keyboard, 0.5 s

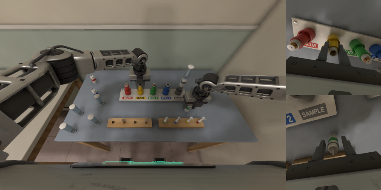R 269 495 268, 0 100 0, 100 0 -1, 46. L -16 458 391, 0 100 0, 100 0 0, 26. Base. Head 0 54. Camera 534, 0 81 58, 100 0 0

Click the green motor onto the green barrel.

R> f1 x28 L> f1 z21
